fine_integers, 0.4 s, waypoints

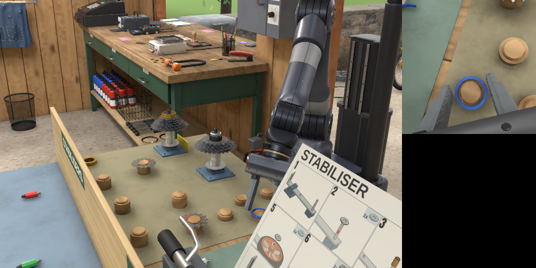R 461 302 907, 49 27 -83, 49 -87 0, 47. Base. Camera 987 1044 1457, -42 -83 -37, -89 45 -1
46129,30181,90715,-27762,-7296,-8504,4703,0,0,0

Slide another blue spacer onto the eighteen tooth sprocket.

46130,30182,90851,-27757,-7295,-8506,2287,5,4,3
